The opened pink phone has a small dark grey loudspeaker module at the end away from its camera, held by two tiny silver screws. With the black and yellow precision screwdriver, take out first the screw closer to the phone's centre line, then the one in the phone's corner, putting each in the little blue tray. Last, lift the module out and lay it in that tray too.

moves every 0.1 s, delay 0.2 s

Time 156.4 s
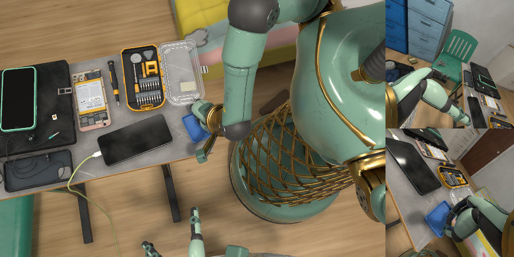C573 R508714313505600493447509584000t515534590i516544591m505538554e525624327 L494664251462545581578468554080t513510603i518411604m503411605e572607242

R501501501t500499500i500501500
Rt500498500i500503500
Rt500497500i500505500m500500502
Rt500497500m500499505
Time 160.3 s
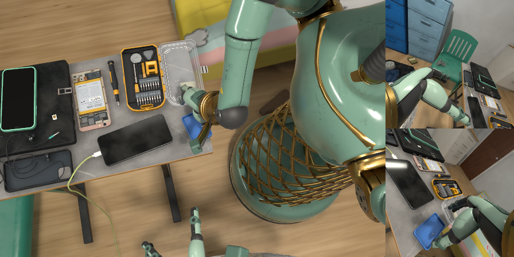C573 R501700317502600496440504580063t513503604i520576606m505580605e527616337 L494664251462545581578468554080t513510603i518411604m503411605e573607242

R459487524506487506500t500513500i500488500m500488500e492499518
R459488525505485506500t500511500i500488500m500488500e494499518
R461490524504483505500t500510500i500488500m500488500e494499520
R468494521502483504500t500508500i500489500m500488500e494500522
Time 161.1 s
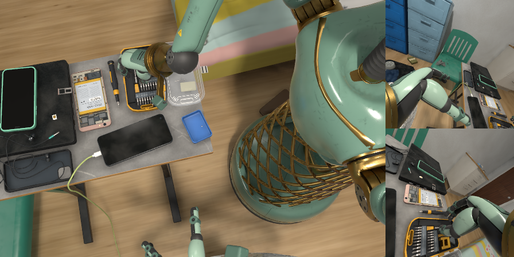C573 R470693336491600502410491543023t513522604i520557605m505558605e522615356 L494664252462545581578468554080t513510603i518411604m503411605e573607242

R487504513496483499500t500500501i500499500m500499500
R487504513496483498500t500503499i500498499m500498499
R487503512497483498500t500500501i500499500m500499500
R487503512497482498500t500502500
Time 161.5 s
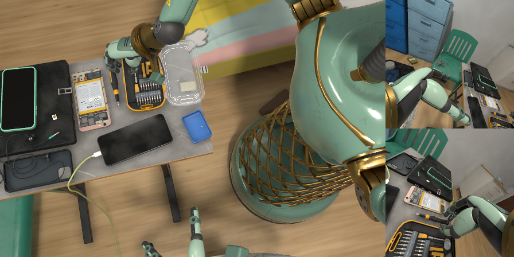C573 R463695341495600495402496518018t513524604i520554605m505555605e521617368 L494663252462545581578468554080t513510603i518411604m503411605e573607242

R487504512496483498500t500505499i500498500m500498499
R487503511496484499500t500501500i500501500m500499500
R487504511497484499500t500499500i500501500m500500501
R490510509498487500500
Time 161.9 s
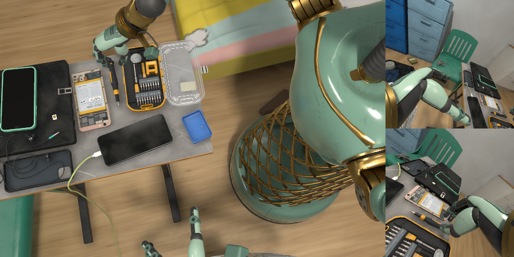C573 R457697346501599488400500493012t513528604i520553605m505553604e520623377 L494664252462545581578468554080t513510603i518411604m503411605e573607242

R494517506499491500500
R498518503500495500500
R500517501
R501510500
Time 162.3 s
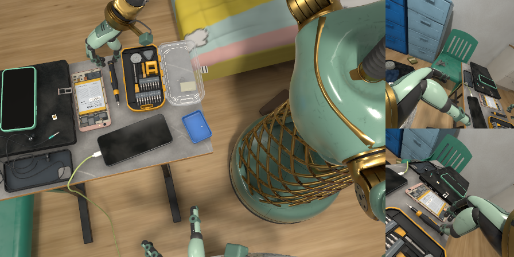C573 R454703349503599486402500478016t513525604i520554605m505553606e517632384 L494663252462545581578468554080t513510603i518411604m503411605e573607242

R502503499
hold
hold
hold
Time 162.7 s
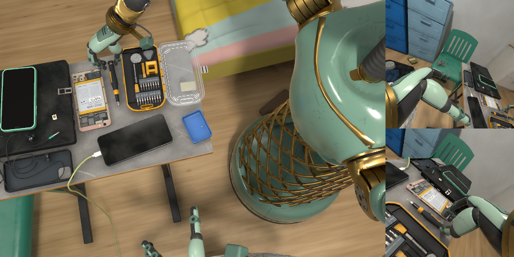C573 R454706349503599486402500478016t513525604i520554605m505553606e516633383 L494663252462545581578468554080t513510603i518411604m503411605e573607242

hold
hold
R502499499
hold
R501500499
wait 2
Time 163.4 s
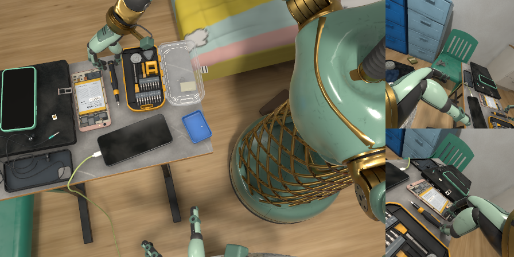C573 R454706348503599486402500478016t513525604i520554605m505553606e516633383 L494663252462545581578468554080t513510603i518411604m503411605e573607242

R502507500
R502513500
R501513499
R501511500500501500500
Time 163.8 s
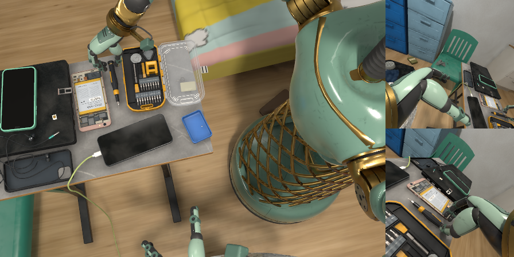C573 R454709348503599486402500478016t513525604i520554605m505553606e514634382 L494663252462545581578468554080t513510603i518411604m503411605e573607242

R502509500
R502508500
R502505499
hold
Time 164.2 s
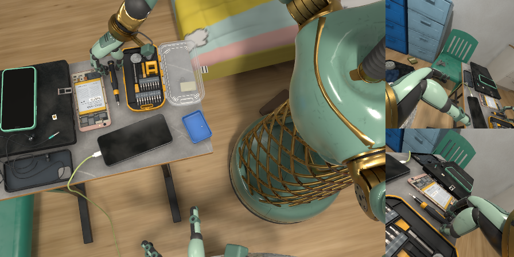C573 R454713348503599486402500479016t513525604i520554605m505553606e513634379 L494663252462545581578468554080t513510603i518411604m503411605e573607242

Rm500501500
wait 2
Rt500504500i500496500m500496500
hold
Rm500495500
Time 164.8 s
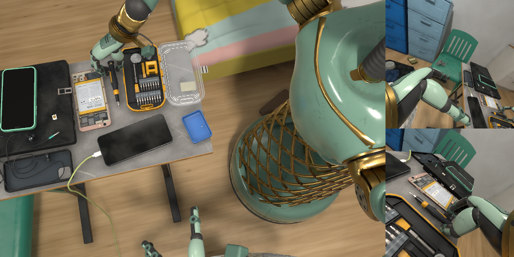C573 R454713348503599486402500479014t513526604i520553605m505553605e512634378 L494663252462545581578468554080t513510603i518411604m503411605e573607242

Rt500499500i500496500m500501500
Rt500501500i500501500m501500500
Rt500501500
hold
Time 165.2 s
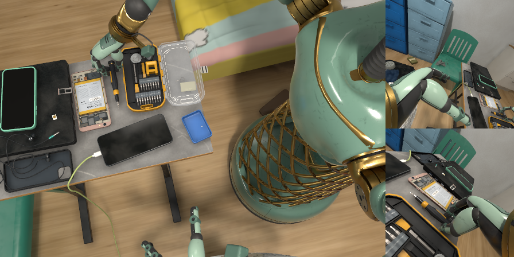C573 R454713348503599486402500479011t513527604i520550605m505551605e512634378 L494663252462545581578468554080t513510603i518411604m503411605e573607242

hold
R502501499496500500500m499500500
R501501500492500499500
R501501502489500498500
R501500503486500497500
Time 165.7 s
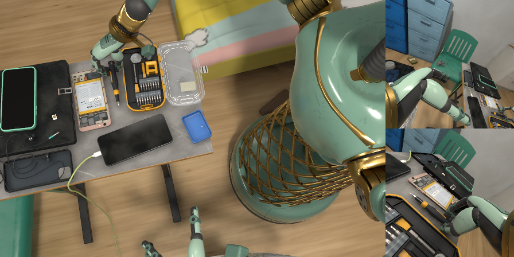C573 R454713348503598482402500479011t513527605i520552605m505550605e513638383 L494663252462545581578468554080t513510603i518411604m503411605e573607242

R501500502484500496500t500502499i500499500
R501501503483500496500
R501501503483500497500
R501501502484500497500t500501500
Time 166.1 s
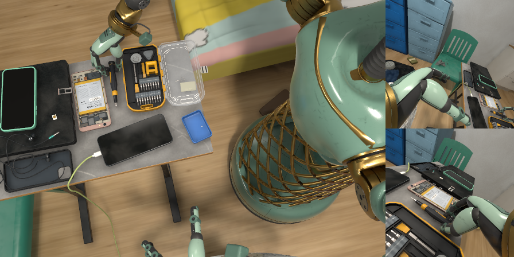C573 R454713348508592462402500479011t513527604i520552605m505550605e517652395 L494663252462545581578468554080t513510603i518411604m503411605e572607242

R501502502484500496500
R501502502484500496500
R501501501485500497500
R501500500488500498500
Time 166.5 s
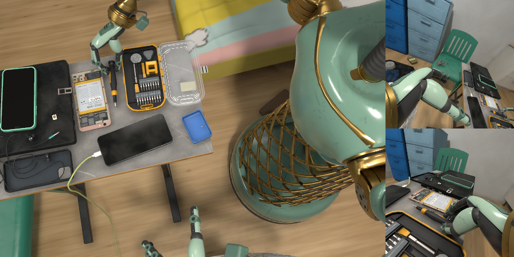C573 R454713349513579440402500479010t513527604i520551605m505550604e519661397 L494663252462545581578468554080t513510603i518411604m503411605e572607242

R502495499492500499500
R502489497495500499500
R502485496496500499500m500499500
R503484495496500499500
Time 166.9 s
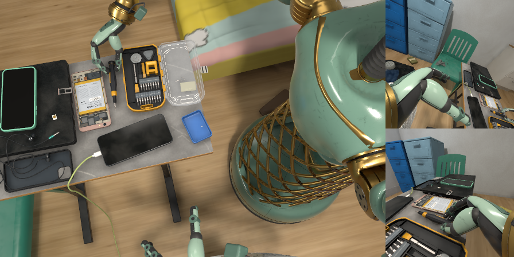C573 R454711349515568429402499479010t513528604i520551605m505551605e520664397 L494664252462545581578468554080t513510603i518411604m503411605e573607242

R503485494496500499500
R503485493497500500500
R503486492497500500500
R503488493497500499500
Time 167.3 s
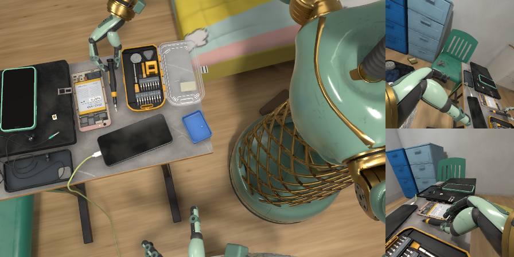C573 R454704346516564425402500479010t513528604i520551605m505550605e521662399 L494663252462545581578468554080t513510603i518411604m503411605e573607242

R502493496
hold
hold
R501497496503501499500
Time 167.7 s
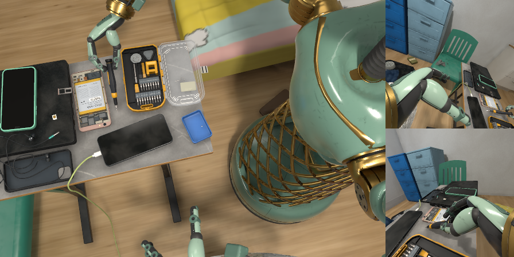C573 R455700344516562423402500479010t513528604i520551605m505550605e521661399 L494663252462545581578468554080t513510603i518411604m503411605e573607242

R501494493508502498500
R501490490512503497500
R501488488515503496500
R500488487517504496500
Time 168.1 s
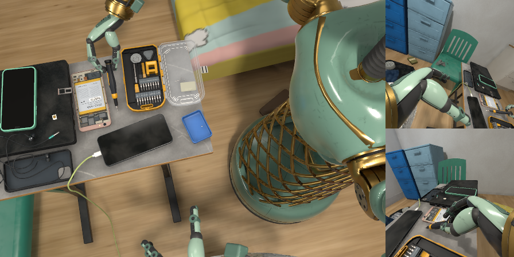C573 R455699342517567428402504481010t513528604i520551605m505550605e520655398 L494663252462545581578468554080t513510603i518411604m503411605e573607242

R499488487517505496500e489473481
R499489486517505496500
R498491485517504496500
R498492485517504496500
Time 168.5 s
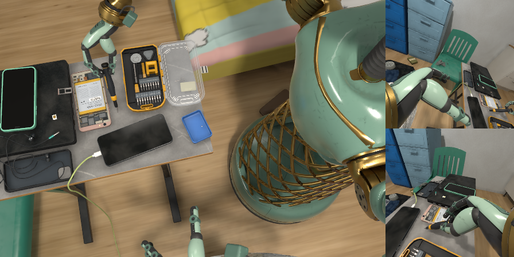C573 R454694337517582446402514489010t513528604i520551605m505550605e516643390 L494663252462545581578468554080t513510603i518411604m503411605e573607242

R498493485517505495500
R497494485517505496500
R497496484517504496500
R497497484517504496500
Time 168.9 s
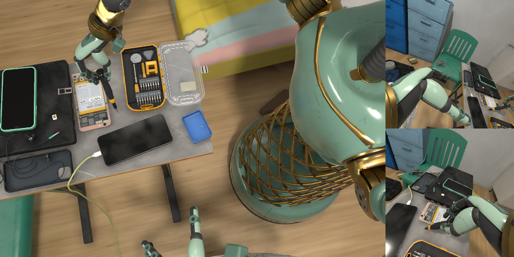C573 R452692332521592468403522501010t513528604i520551605m505550605e511634375 L494664252462545581578468554080t513510603i518411604m503411605e573607242

R497498484517504496500
R496499485517504496500
R495500486516504496500
R496501488513504497500
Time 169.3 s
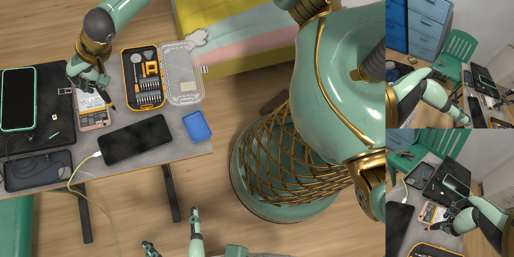C573 R450690325526596492405527514010t513528604i520551605m505550605e508635354 L494664252462545581578468554080t513510603i518411604m503411605e573607242

R501501492509503498500
R504501497504501499500e503526474
hold
hold
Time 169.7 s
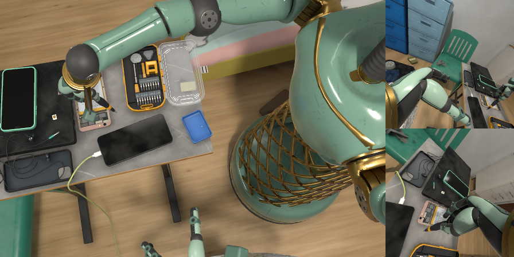C573 R449691320531595507407528523010t513528604i520551605m505550605e508648337 L494664251462545581578468554080t513510603i518411604m503411605e573606242

R503500502
hold
hold
hold
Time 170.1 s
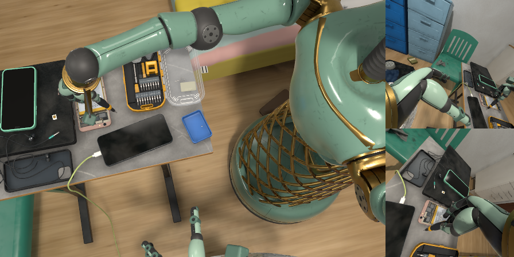C573 R449691320531595507407528523010t513528604i520551605m505550605e508648336 L494663252462545581578468554080t513510603i518411604m503411605e573607242

hold
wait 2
R503500502500498500500t500498500i500501500m500502500
R503500501500495501500
R503500499500492501500m500501500
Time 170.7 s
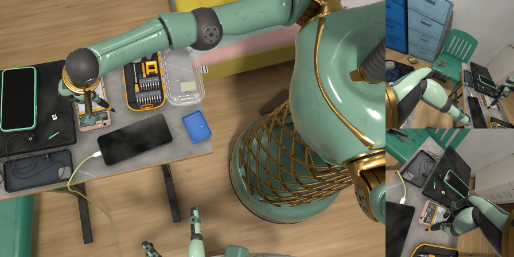C573 R449691320531595508407528522011t513528604i520551605m505551605e508648336 L494664251462545581578468554080t513510603i518411604m503411605e573607242

R504500498499488501500
R505500498499486501500
R505500497499485500500
R505500496499485500500
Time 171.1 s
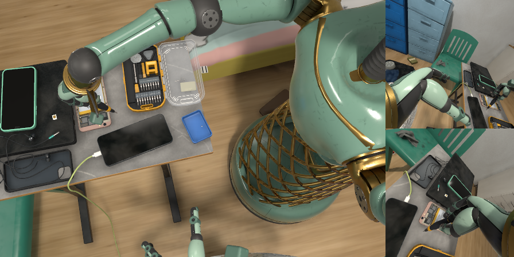C573 R449691319527595512404527506013t513526604i520552605m505552605e508641342 L494664252462545581578468554080t513510603i518411604m503411605e573607242

R505500497499486501500
R505500497499486501500
R505500497499485501500
R504500498500487500500
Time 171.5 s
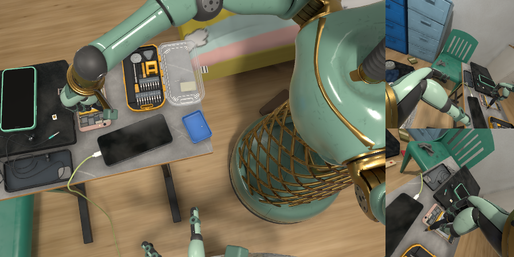C573 R450691317523596517405526484013t513526604i520552605m505552605e508638346 L494664251462545581578468554080t513510603i518411604m503411605e573607242

R504500499500490500500
R504501499499494500500
R502500501
hold
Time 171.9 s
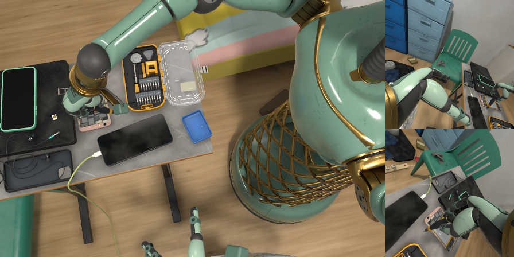C573 R451691315520596520408526469013t513526604i520552605m505552605e508637348 L494664251462545581578468554080t513510603i518411604m503411605e573607242

hold
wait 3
R503500503
hold
hold
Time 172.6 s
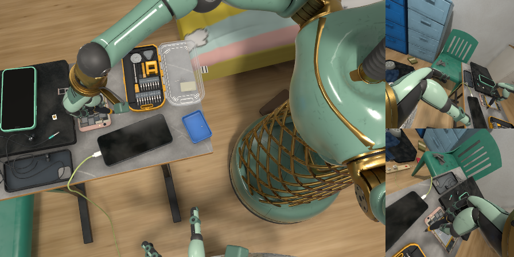C573 R451691316520596520408526469013t513526604i520552605m505552605e508637348 L494664251462545581578468554080t513510603i518411604m503411605e573607242

hold
R501501503500502500500
R500500504499505500500
R500500505498508500500
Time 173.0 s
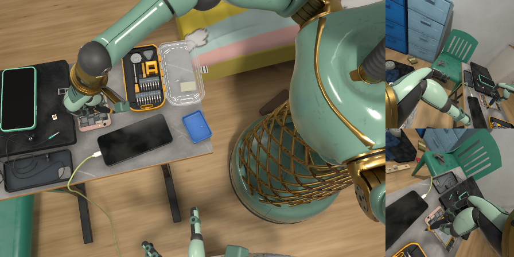C573 R451691316521596520408526470013t513526604i520552605m505552605e508637348 L494664251462545581578468554080t513510603i518411604m503411605e573607242

R500500506498510500500
R500500507498511500500
R500500507498510500500e498505501
R501500506498508500500m500501500e497505501
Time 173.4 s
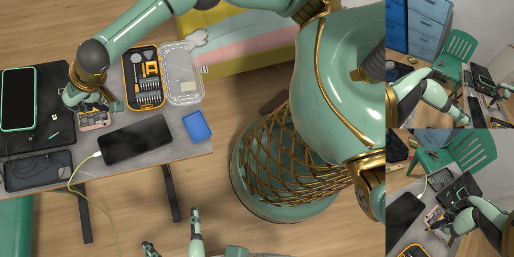C573 R450691318523596514405525483013t513526604i520552605m505552605e508636349 L494664251462545581578468554080t513510603i518411604m503411605e573607242

R501500505499506500500e498504499
R501499503499504500500
hold
R502500501500500500500
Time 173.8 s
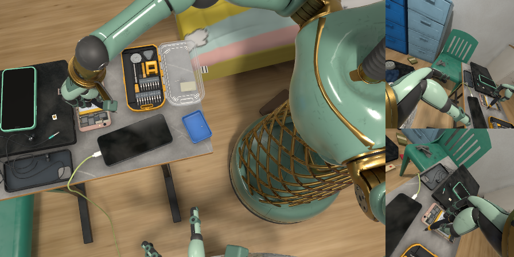C573 R450691319525596510404525492014t513526604i520552605m505553605e508637350 L494663252462545581578468554080t513510603i518411604m503411605e573607242

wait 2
R502500502499500500500t500505500i500496500m500495500
R502500502497501500500
Ri500495500m500495500
Rt500499500i500495500m500499500
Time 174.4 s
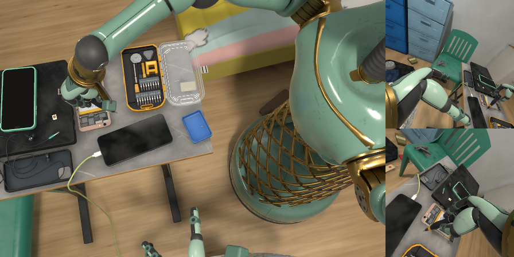C573 R450691319525596509404526492010t513528604i520550605m505551606e508637351 L494664251462545581578468554080t513510603i518411604m503411605e573607242

Rt500503499i500499500m500498499
Rt500508498i499499499m500497498
Rt501512496i499498498m500495497
Rt501508497m500496498
